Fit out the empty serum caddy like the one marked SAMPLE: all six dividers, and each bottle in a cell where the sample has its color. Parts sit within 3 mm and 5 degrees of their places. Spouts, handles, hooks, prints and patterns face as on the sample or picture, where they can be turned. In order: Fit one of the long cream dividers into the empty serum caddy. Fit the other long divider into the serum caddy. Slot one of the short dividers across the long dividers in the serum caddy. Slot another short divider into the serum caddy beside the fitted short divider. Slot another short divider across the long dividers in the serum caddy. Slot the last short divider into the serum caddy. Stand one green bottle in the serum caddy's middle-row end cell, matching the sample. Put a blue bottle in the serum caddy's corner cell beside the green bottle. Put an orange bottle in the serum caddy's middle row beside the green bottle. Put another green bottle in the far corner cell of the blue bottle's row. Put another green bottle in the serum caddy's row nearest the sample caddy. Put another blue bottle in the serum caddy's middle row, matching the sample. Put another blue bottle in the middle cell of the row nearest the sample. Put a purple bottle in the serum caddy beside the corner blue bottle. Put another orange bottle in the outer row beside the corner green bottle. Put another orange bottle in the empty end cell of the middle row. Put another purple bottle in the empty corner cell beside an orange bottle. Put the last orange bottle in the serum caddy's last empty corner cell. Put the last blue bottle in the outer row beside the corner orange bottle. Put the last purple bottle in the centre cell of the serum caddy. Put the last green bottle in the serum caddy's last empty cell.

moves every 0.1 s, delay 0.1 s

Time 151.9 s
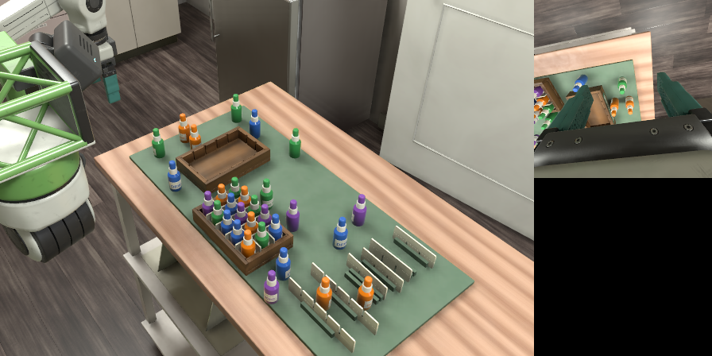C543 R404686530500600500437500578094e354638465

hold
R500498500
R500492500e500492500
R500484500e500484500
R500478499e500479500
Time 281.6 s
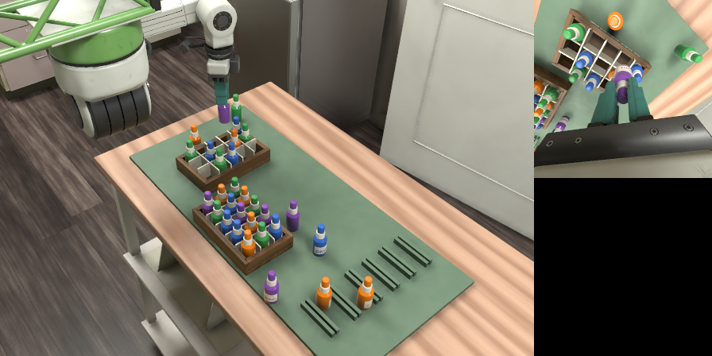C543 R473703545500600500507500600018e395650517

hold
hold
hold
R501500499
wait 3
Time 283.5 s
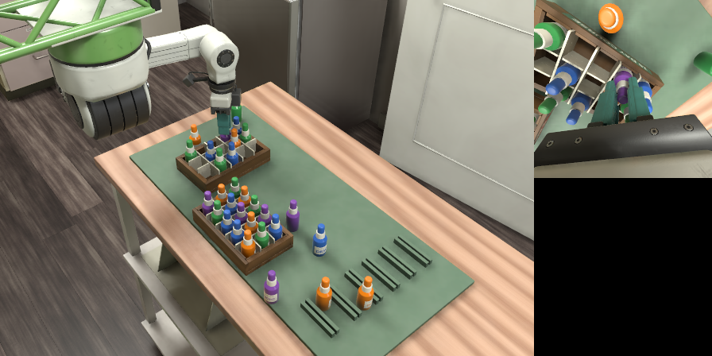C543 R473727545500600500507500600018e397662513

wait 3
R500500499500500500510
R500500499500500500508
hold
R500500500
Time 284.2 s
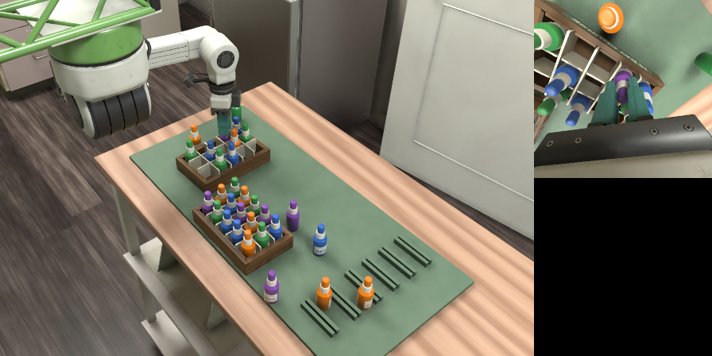C543 R473727545500600500507500600021e397662513

hold
hold
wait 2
R500492500
R500484500
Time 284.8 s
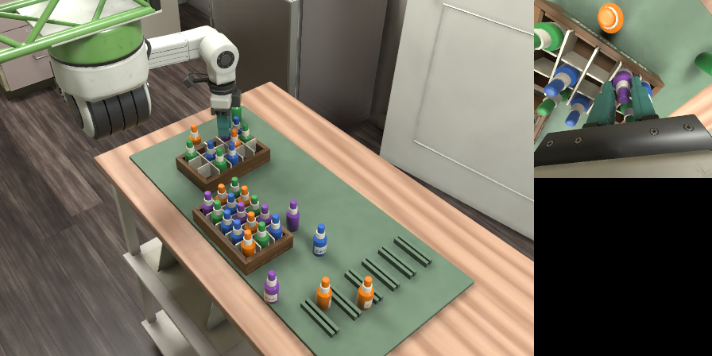C543 R473727545500600500507500600026e397663513

R498475500500499500500
R495472500500495501500
R486477501500485500500e488489498
R477486502500474500500
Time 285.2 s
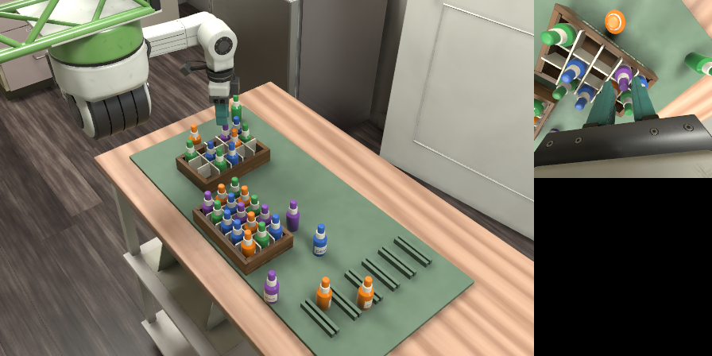C543 R472717545500600500502500600026e396659514

R471493502500466500500
R470499502500462500500
R471505502500460500500
R473510501499462500500e485512483
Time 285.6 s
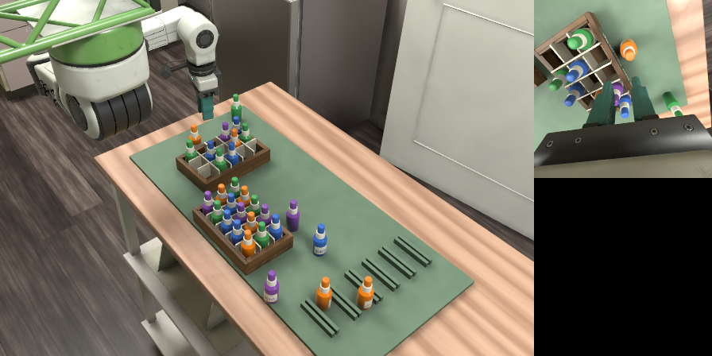C543 R460715546500600501453500588026e387659508

R481513501499469500500e490511486
R489514501500478500500e495510490
R495509500500489501500e499507495
Re500503499
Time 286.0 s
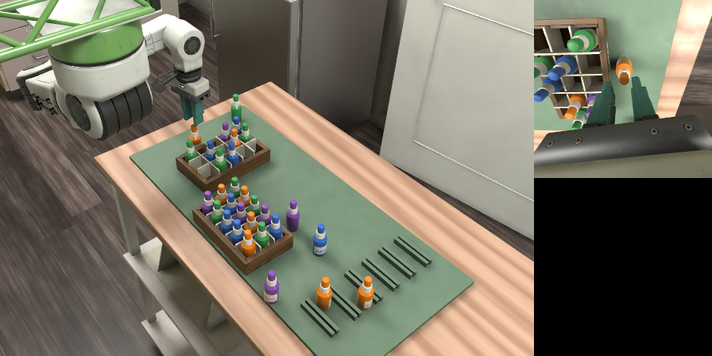C543 R452720546500600500422500562026e383664502

R500500500500500500500
hold
R500501500
R500509500
R500518499
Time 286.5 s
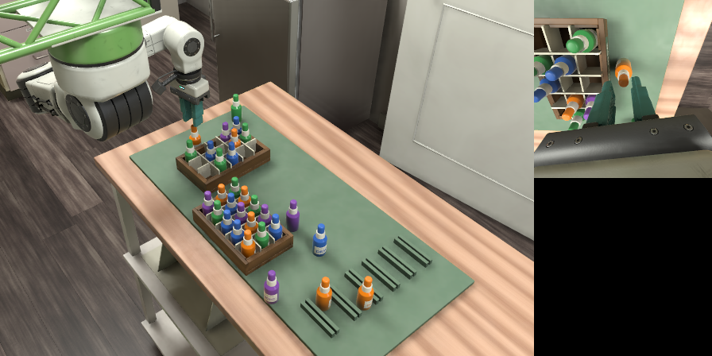C543 R452720546500600500421500562026e383666502

R500523499
R500521500
R500513500
hold
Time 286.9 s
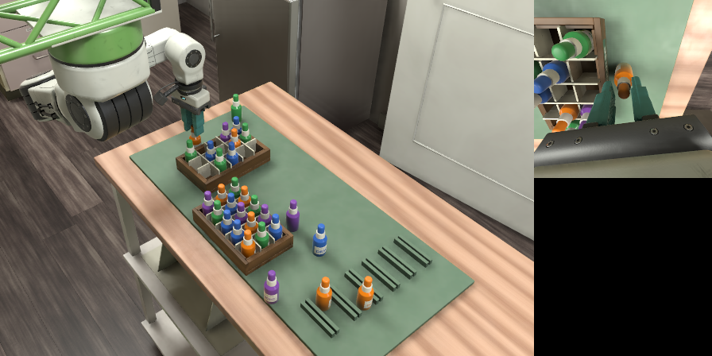C543 R452729546500600500421500562026e384670500

hold
hold
R500500500500500500474
hold
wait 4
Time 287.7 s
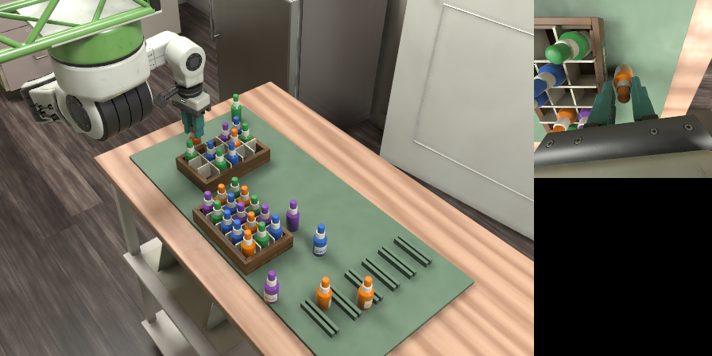C543 R452730546500600500421500562021e384670500

hold
hold
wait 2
R500494500
R500489500500501500500
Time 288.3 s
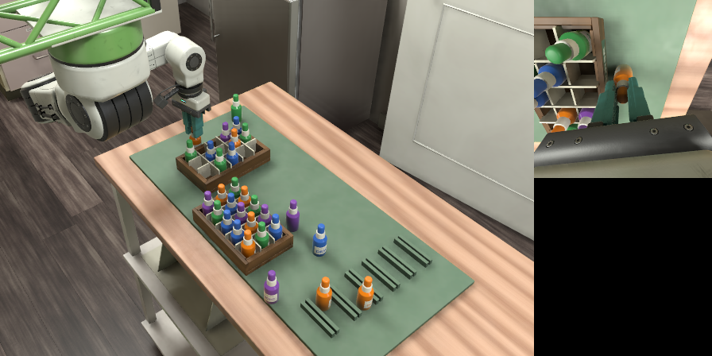C543 R452730546500600500421500562019e384670500

R500486500500505500500
R500486499500510500500e497487505
R500485499500516500500
R500486499500522500500
